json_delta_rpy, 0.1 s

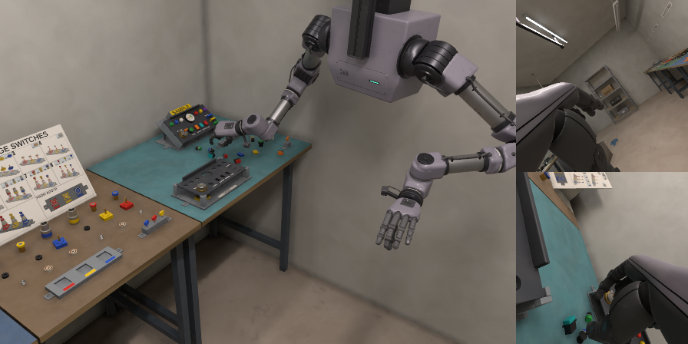R 216 -609 95, -6 -60 -80, 74 -56 36, 20, tips 15 22 125, 23 70 126, 5 44 75, -11 40 66, -27 38 60. L 378 374 228, 60 22 -77, -72 -26 -64, 96, tips 15 12 123, 26 -105 124, 5 -106 125, -16 -106 122, -40 -102 103. Base. Camera 1256 893 981, -56 -67 -49, -77 64 1

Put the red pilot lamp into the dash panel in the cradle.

{"right": {"position": {"x": -7.2, "y": -2.6, "z": -4.7}, "rotation": {"roll": -0.5, "pitch": 2.9, "yaw": 2.4}, "grip": 0.21}}
